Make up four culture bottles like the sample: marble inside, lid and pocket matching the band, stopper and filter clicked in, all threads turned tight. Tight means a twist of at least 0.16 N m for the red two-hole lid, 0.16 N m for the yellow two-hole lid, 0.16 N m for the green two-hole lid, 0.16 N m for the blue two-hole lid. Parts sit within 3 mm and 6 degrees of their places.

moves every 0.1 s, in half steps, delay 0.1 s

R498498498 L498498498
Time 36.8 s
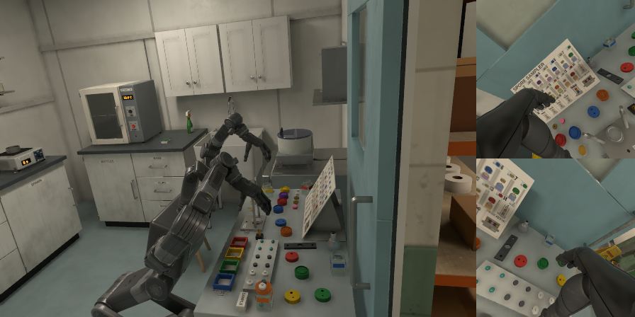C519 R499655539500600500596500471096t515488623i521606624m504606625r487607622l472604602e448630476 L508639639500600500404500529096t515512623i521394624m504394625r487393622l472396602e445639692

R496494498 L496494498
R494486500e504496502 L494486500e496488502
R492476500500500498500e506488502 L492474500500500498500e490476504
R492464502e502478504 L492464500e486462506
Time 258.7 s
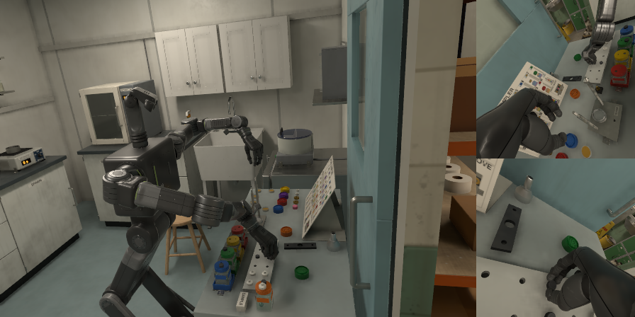C519 R510712545501600500584500445012t515530625i524556626m506558626r490540566l479539559e461628493 L504645647500600500441500580027t515474625i524433625m506432625r490460566l479461560e423603701

Rt501512498i499494499m500499499r500501498l500500499
Rt502516497i499493498m500498498r500500497l500500497
R498496500t501512497l501500497
R498486500t501510498i499494498r500500497
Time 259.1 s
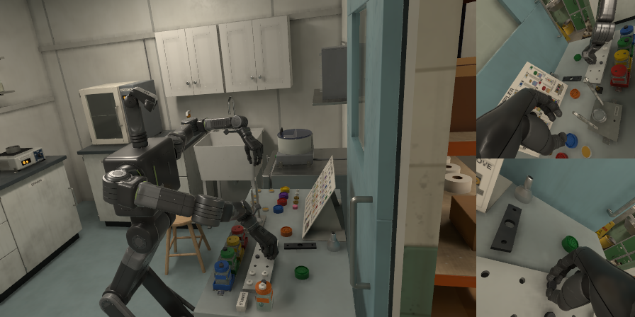C519 R510712545501600500584500445010t514532625i524555626m506559625r490540564l479539557e461628493 L504645647500600500441500580027t515474625i524433625m506432625r490460566l479461560e423603701

R498472498t501508498r500500497l501501498
R492450500t502507498l500500498
R478422506i498495498m500497499r500500497l500500498e506454486
R454408515r499501498l500501498e508446490
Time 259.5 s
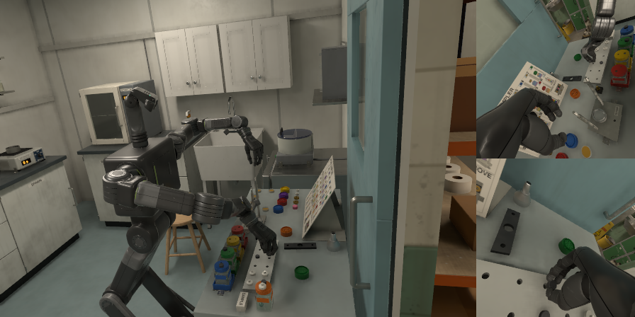C519 R509706545500600500584500445010t514532625i525555626m506559625r491540561l479539555e461626492 L504645647500600500441500580027t515474625i524433625m506432625r490460566l479461560e423603701

R424416522m500498499e506452494
R397436532r499502499l500501499e506470506
R385454536t501507498
R383470538
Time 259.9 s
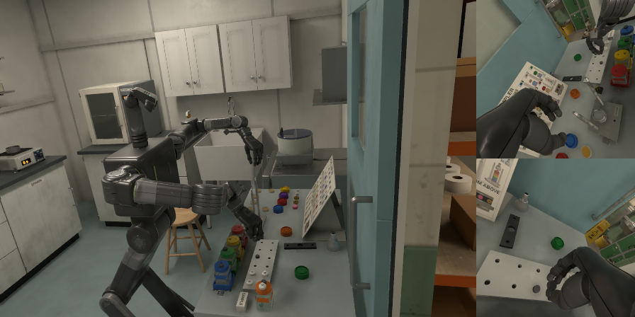C519 R494691550501600500584499445010t515532625i524555626m506559625r490541559l479541553e462616490 L504645647500600500441500580027t515474625i524433625m506432625r490460566l479461560e423603701

R387478536
R405488530e507514540
R434502523
R464510511
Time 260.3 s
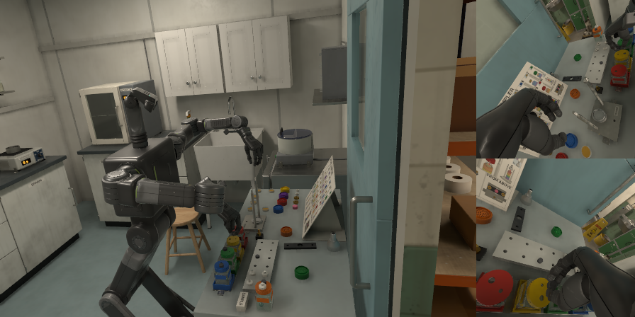C519 R473687557501600500584499445011t514531624i524555626m506559625r490542559l479541553e463618495 L504645647500600500441500580027t515474625i524433625m506432625r490460566l479461560e423603701

R484508504
hold
Rt502507499i499496499r500500501l500500501
hold
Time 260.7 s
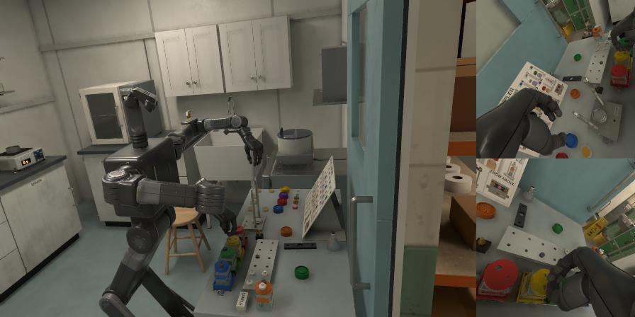C519 R470688558500600500584500445011t514531624i524555626m506559625r490542559l479541553e464620498 L504645647500600500441500580027t515474625i524433625m506432625r490460566l479461560e423603701

Rt502509498i499495498m500497499
R500506498t502513496i498492497m500495498r500500499
R502514500t502516495i498490496m500493497r500501498l501500499
R502516500l500501498
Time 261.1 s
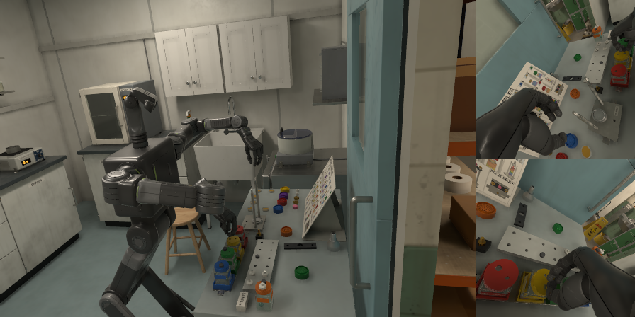C519 R470689558500600500584500445010t515532625i524555626m506559625r490541559l478541554e464620498 L504645647500600500441500580027t515474625i524433625m506432625r490460566l479461560e423603701

R502514500500500500500r500501498
R500510498r500501498l500501498
R498510498
R498508498
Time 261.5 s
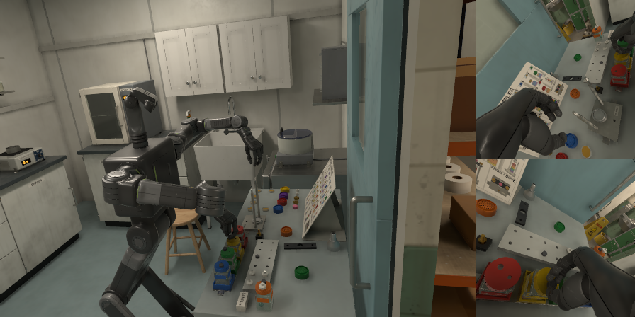C519 R471692559500600500584500445009t515533624i525555626m507559625r490543557l478542552e463622498 L504645647500600500441500580027t515474625i524433625m506432625r490460566l479461560e423603701

R500508498
hold
hold
hold
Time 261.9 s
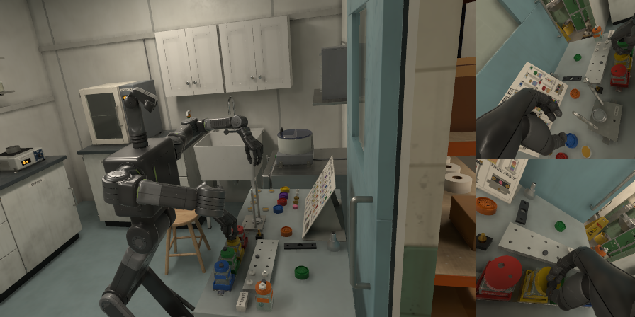C519 R471693559500600500584500445009t515533625i524554626m506558625r490543556l478542551e463623498 L504645647500600500441500580027t515474625i524433625m506432625r490460566l479461560e423603701

R500498498t501508498i499496499m500497499
R500496498t500501500i500499500m500499500
Rt500499500i500501500m500501500
Rt500498500i500501500m500502500
R498498498t500498500i500502500m500503500
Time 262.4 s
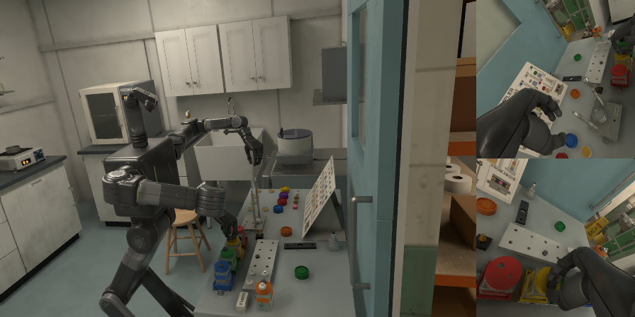C519 R471693559500600500584500445012t514530625i525556626m507559625r490543556l478542551e463623498 L504645647500600500441500580027t515474625i524433625m506432625r490460566l479461560e423603701

R498494498t500498500i500503500m500503500
R498486498t501496499i499510499m500505499r500499502l501498502
R502478496t501498500i499509500m500503500r500497504l500499503
R512484486t501500500i499506500r500498506l501498506
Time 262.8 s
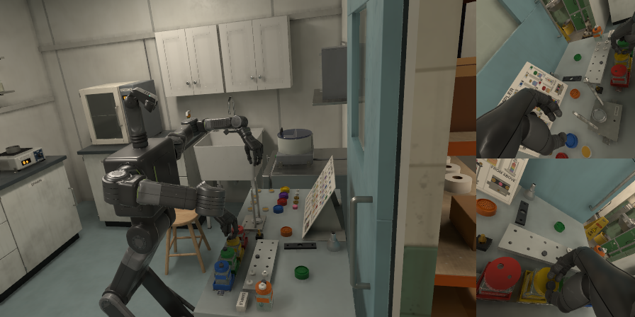C519 R471692558500600500584500445020t515528624i524562626m507564625r490542557l478541552e463623498 L504645647500600500441500580027t515474625i524433625m506432625r490460566l479461560e423603701

R522494478i500502500r500499503l500500504e498484484
R520506482r500500502l500500502
R508512490r500500502l500500502
R498516498
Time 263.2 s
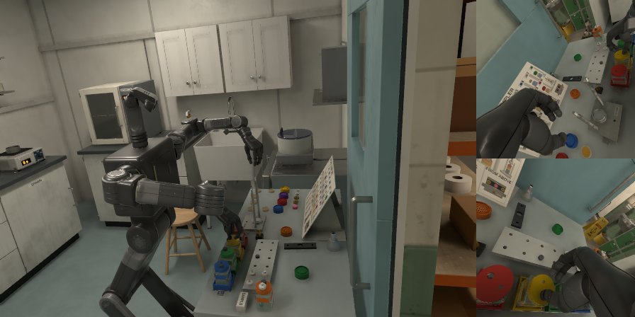C519 R474691556500600500584500445022t515528625i524566626m507565625r490540562l478540556e463620495 L504645647500600500441500580027t515474625i524433625m506432625r490460566l479461560e423603701

R496520496m500501500r500500502
R496528496r500500502l500500501
R496534494r500500502
R498536494r500500502
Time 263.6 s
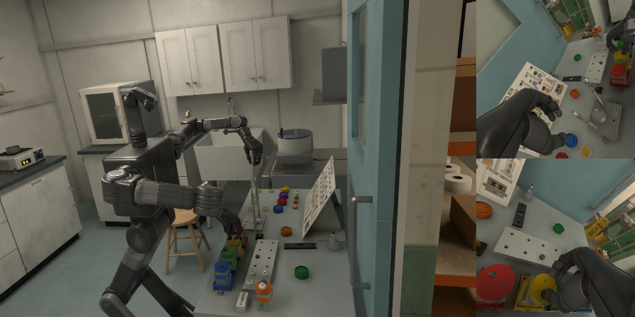C519 R474691556500600501584500445020t515530624i524566626m507566625r490540564l478540558e463621495 L503645647500600500441500580027t515474625i524433625m506432625r490460566l479461560e423603701

Rt500497501l501499501
Rt500496502
Rt500495502
hold
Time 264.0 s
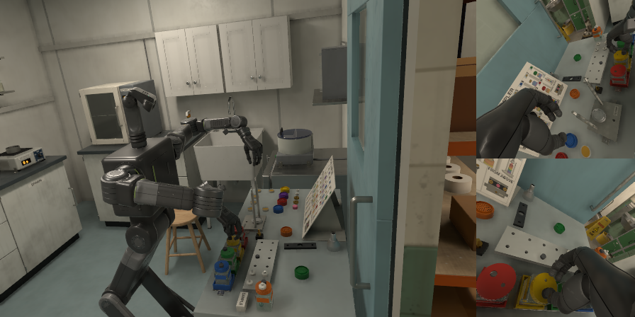C519 R474692556500600502584501446020t514531623i524566626m507566625r490540566l479539559e463621494 L503645647500600500441500580027t515474625i524433625m506432625r490460566l479461560e423603701

R500522492t501487502i500506500m500506500
R502502492t501483502i500508500m500508500
R502482494t501481502e504486510
R500468498t500483502e506474510
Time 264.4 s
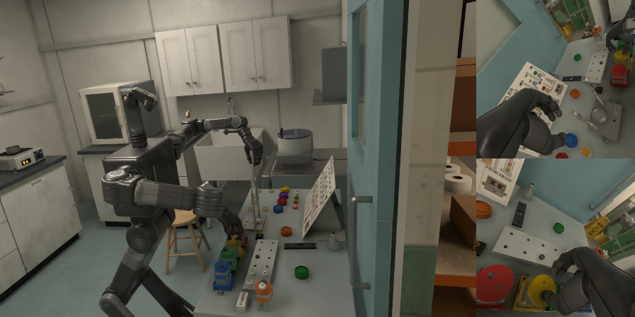C519 R474691555499600501584501445035t515522624i524572626m507572625r490540566l479539560e463621494 L504645647500600500441500580027t515474625i524433625m506432625r490460566l479461560e423603701

R508466498498506498500t500497500e504480508
R524480490498518500500t500505499e502494504
R550504481498534500500t500508499e500512506
R579530470500550500500e500522512
